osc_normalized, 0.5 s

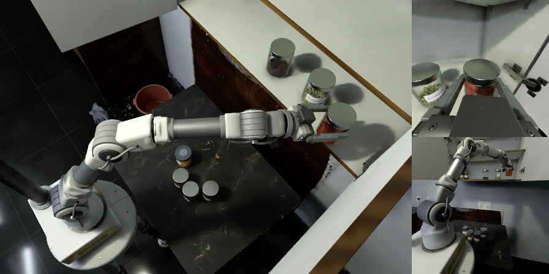R 712 -366 737, 86 -40 -31, -42 -91 0, 71. Camera 199 -512 1494, 26 37 -89, 80 -60 -2

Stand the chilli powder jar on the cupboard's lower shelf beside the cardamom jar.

[0.332, -0.163, -0.111, 0.000, 0.000, 0.000, -0.53]
